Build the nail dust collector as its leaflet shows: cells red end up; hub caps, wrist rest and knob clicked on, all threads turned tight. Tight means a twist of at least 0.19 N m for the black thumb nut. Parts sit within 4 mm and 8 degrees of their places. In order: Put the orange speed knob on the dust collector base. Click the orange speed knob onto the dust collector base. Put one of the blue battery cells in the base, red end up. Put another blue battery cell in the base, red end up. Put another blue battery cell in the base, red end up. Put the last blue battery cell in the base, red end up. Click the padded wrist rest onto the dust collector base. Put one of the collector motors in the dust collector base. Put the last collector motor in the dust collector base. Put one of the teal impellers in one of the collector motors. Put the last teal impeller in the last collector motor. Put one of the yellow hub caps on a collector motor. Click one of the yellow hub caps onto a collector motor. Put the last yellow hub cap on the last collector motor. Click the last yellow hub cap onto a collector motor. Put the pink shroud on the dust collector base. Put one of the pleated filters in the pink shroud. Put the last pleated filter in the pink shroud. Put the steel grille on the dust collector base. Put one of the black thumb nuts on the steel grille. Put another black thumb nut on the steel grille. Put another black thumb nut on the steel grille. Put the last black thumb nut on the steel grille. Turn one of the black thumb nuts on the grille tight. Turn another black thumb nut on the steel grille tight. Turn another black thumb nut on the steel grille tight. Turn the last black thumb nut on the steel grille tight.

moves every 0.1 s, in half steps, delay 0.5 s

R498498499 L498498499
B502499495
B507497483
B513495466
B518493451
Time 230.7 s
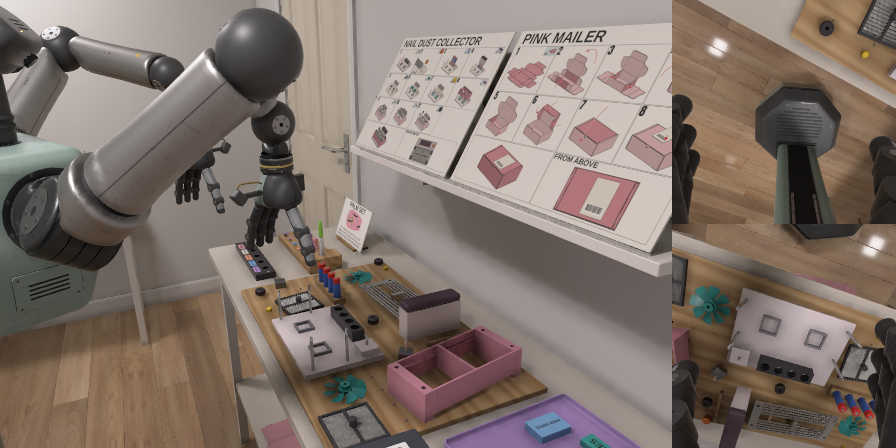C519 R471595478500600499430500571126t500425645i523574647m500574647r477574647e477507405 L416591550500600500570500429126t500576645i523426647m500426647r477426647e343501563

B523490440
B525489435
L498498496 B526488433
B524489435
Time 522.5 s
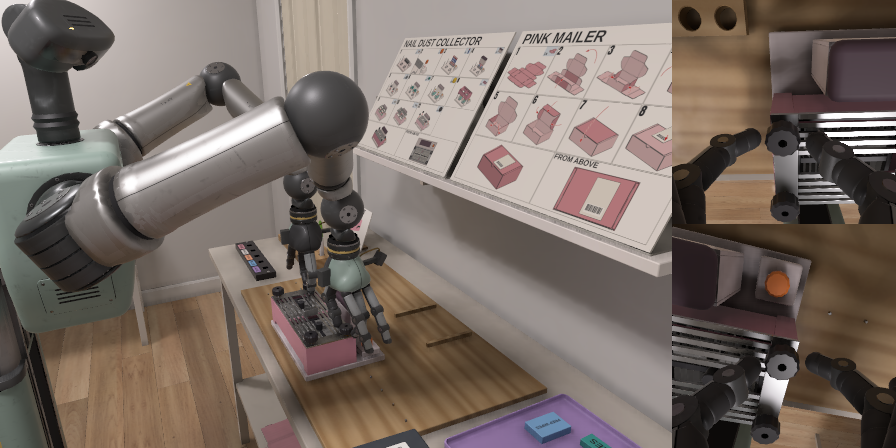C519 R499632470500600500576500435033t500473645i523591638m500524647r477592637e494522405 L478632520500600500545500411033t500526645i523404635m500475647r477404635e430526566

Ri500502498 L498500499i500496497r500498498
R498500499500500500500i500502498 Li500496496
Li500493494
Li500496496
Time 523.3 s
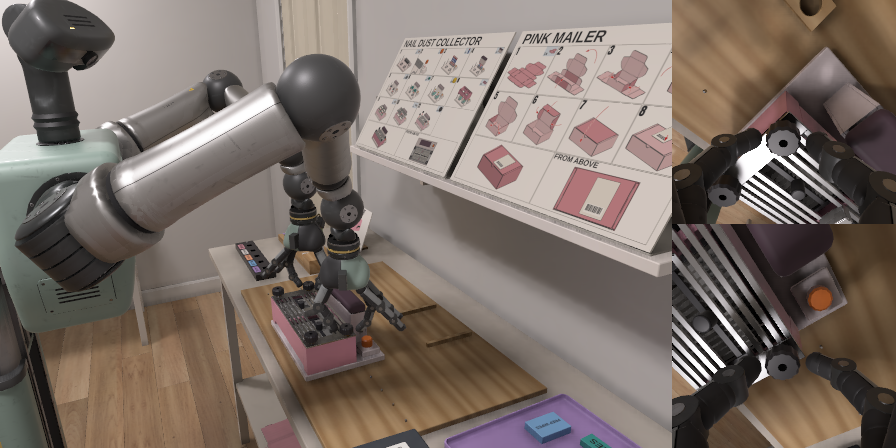C519 R499632470500600500600500492033t500474645i523598633m500524647r477602630e493520407 L478632520500600500589500454033t500526645i523402633m500476647r477398629e430529567

Rt500502500m500495500 Lt500495500m500505500
R498498499500504500500t500499500m500498500 L498498499500504500500t500499500m500501500
R498498499500510500500t500504499i500504496m500494498r500499500 L498498499500510500500t500496498i500501501m500507497r500502502
R498498499500520500500t500509497i500501499m500488495r500496504 L498498499500520500500t500492497i500504504m500513495r500506505
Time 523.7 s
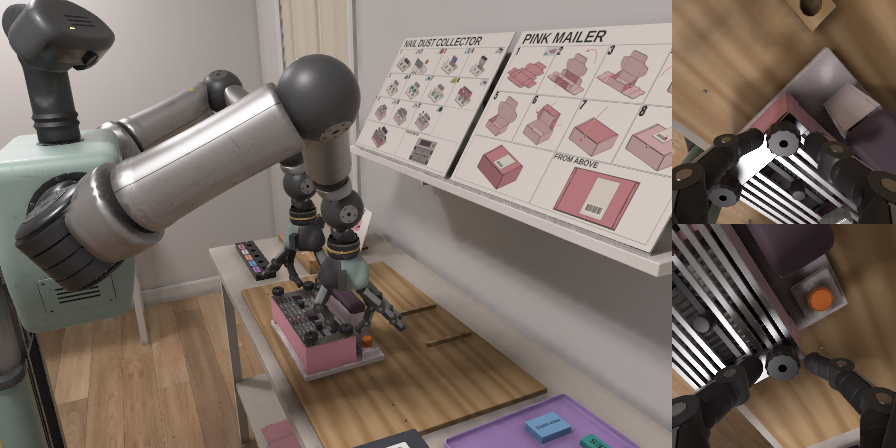C519 R499632470500600500600500492027t500477645i523597634m500521647r477602630e493520407 L478632520500600500588500453026t500523645i523398629m500479647r477397629e430528567

R498498499500538500500t500513495i500498502m500484493r500494505 L498498499500538500500t500489496i500506505m500517493
R498498499500562500500t500512496i500495504r500494505e505510499 L498498499500562500500i500506505r500506505
R498498499500582500500i500495504m500484494r500494505 L498498499500582500500t500489496i500506505r500506505
R498498499500598500500i500495503r500494505 L498498499500598500500i500506505r500506505e499478486
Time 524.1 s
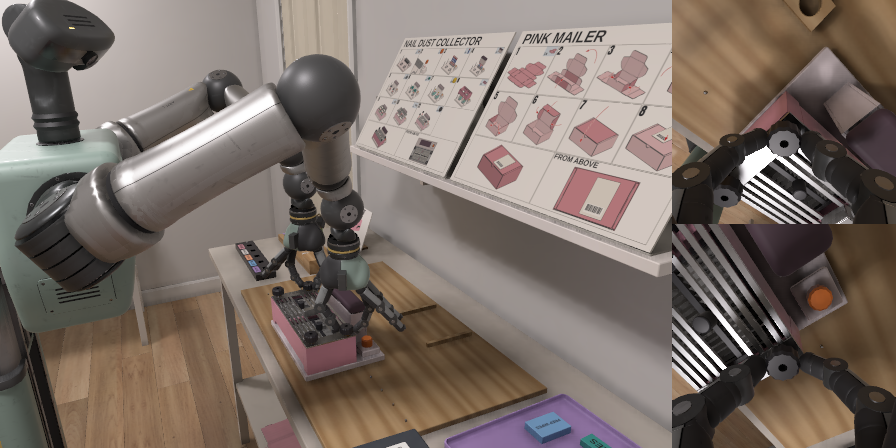C519 R499632470500600500599500489024t500477645i523598633m500519647r477602630e493520406 L478632520500600500587500451023t500521645i523398629m500481647r477397629e430528567

R498498499500606500500i500496503r500493505 L500498500500606500500i500507505m500516494r500507505
R498498499500608500500e508518495 L500496500500608500500i500507505
R498498499500608500500i500496503 L500496500500608500500
R498498499500608500500i500498501r500496502 L500498500501608498500i500506503r500504502
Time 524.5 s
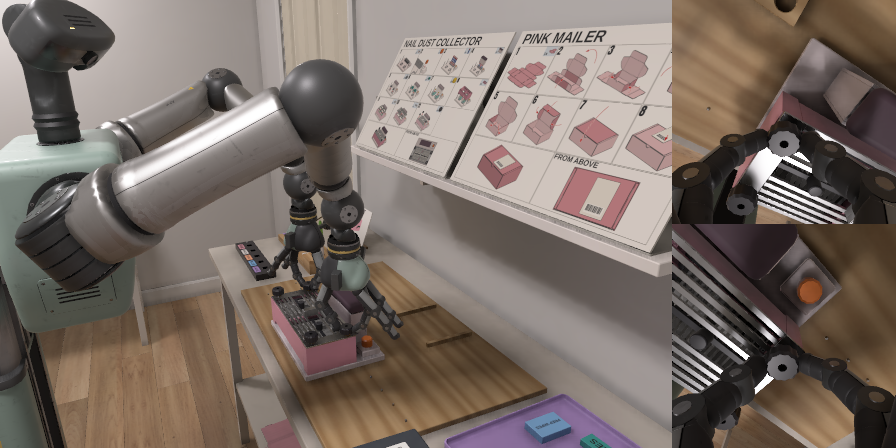C519 R499632470500600500589500455021t500479645i523594636m500517646r477596634e494522405 L478633520500600500565500424020t500520645i523403634m500482646r477403634e430526566

R498498499500608500500r500496502 L500496500501606498500i500504502r500504503
R498496499500606500500r500495503e507518497 L500496500500606500500i500503502r500505503e501476479
R498498499500584500500r500495503 L501496498500584500500i500505502
R498498499500540500500 L501496498500542500500i500504502r500500499
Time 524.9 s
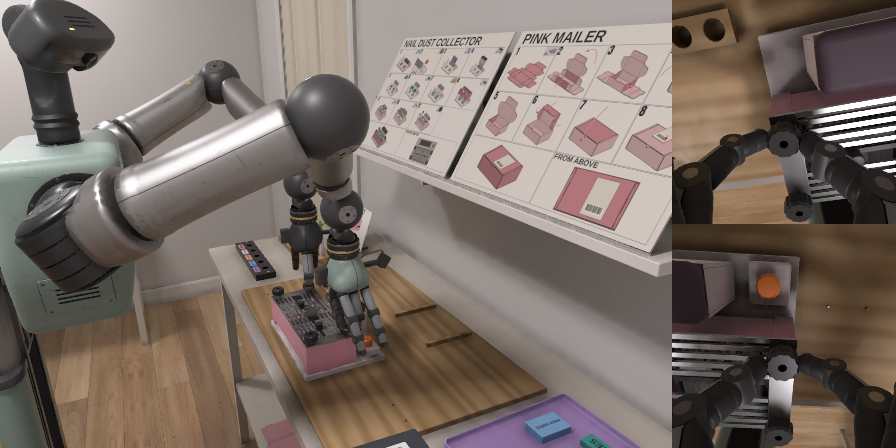C519 R499632470500600500531500405021t500479645i523590639m500517646r477589640e495527403 L478633520500600500492500400020t500520645i523410639m500482646r477410639e429521563

R498498499500510500500 Li500502501r500500499
Li500503501r500502501
Lr500505502
Rt500506498i500503499m500492497 L498496499501496498500t500495498i500502501m500508497r500502501
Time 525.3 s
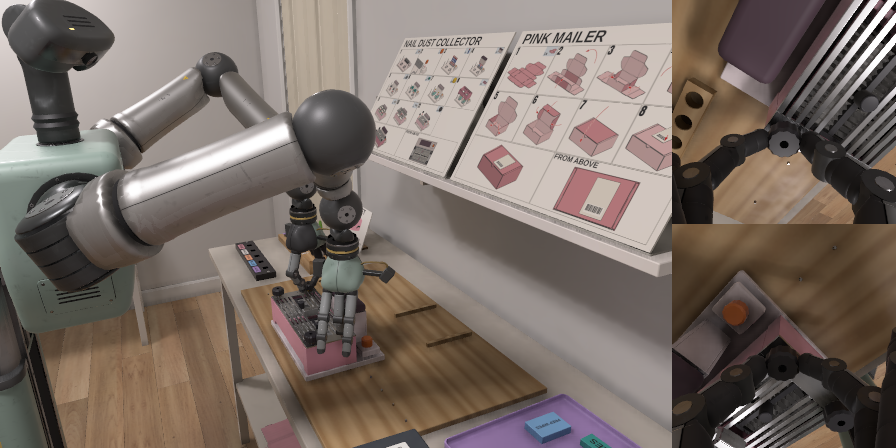C519 R499632470500600500456500410021t500479645i523584643m500517646r477585642e497531402 L478633520500600500424500435020t500520645i523414642m500482646r477415642e429517559

R498496499500496500500t500499500i500501500m500499500 L498496499501494498500t500501500i500498499m500501500r500498499
R498496499500482500500m500501500 L499496497500482500500m500499500
R499498497500462500500t500499500i500498501 L499498497500462500500
R499498497500440500500t500499500m500501500 L498498499500440500500t500501500m500499500
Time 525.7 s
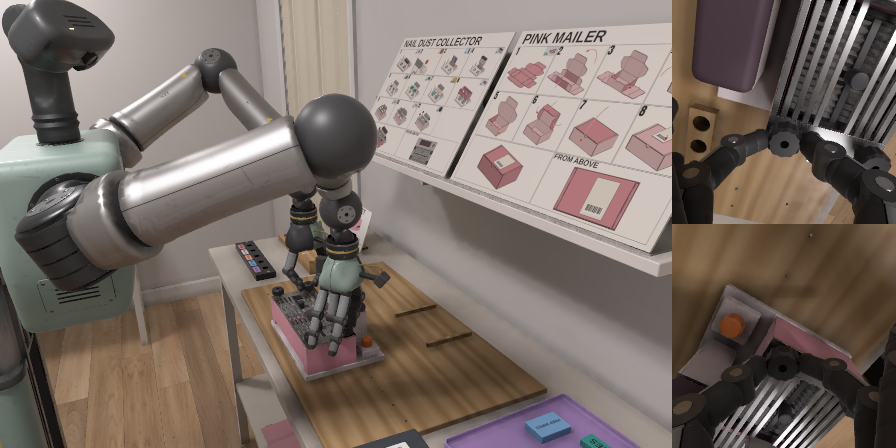C519 R499632470500600500447500415021t500479645i523584643m500517646r477582644e497531402 L478633520500600500417500444020t500520645i523419644m500482646r477416642e429516559

R498498499500420500500i500499500m500501500r500502499e494482506 L497498501500418500500m500499500
R497498501500406500500t500496500i500504498m500505500r500504498 L497500501498406499500t500505500m500496500
R497498501501402498500t500495500 L496500500498402499500m500495500
R498498499501404498500 L496500500500404500500t500503500i500494497r500495497
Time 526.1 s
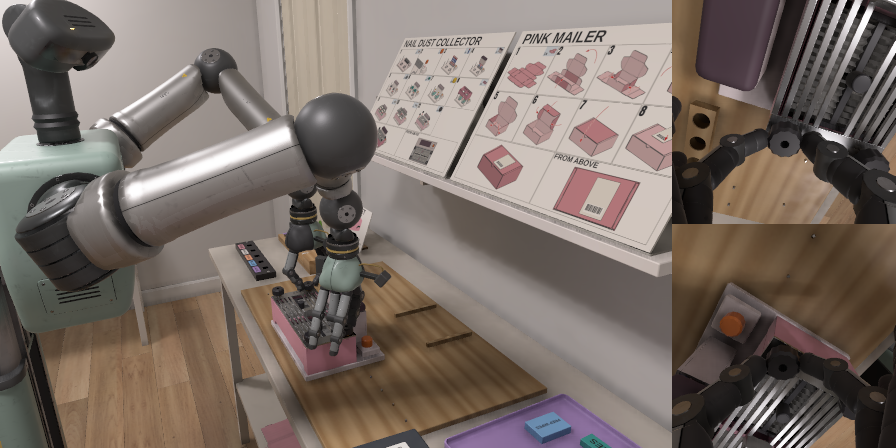C519 R499632470500600500455500411024t500478645i523585643m500519647r477582644e497530402 L478632520500600500423500436023t500522645i523419644m500481647r477416642e429517560

R498498499500404500500t500499500i500508495r500509494e492482509 L498498499500404500500i500488493m500498500r500489493e505518508
R498500499500404500500m500501500r500512491 L498498499500404500500i500487492r500487491
R500498500501402498500i500512491r500512491 L498498499500402500500i500487491r500488491
R498498499501402498500i500509493r500510492 L497500498500402500500i500489492r500491493
